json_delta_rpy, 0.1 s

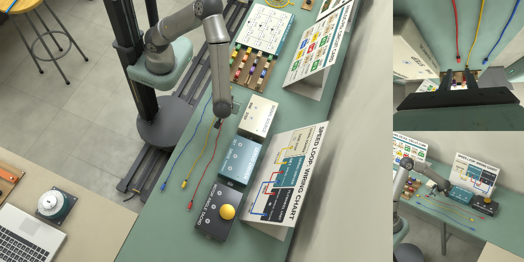R 448 -94 80, -3 64 -77, -100 -6 0, 30. Camera 601 -794 1198, -19 41 -90, 91 42 0

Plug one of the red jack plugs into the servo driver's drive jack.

{"arm": {"position": {"x": -0.2, "y": 1.3, "z": -1.9}}}
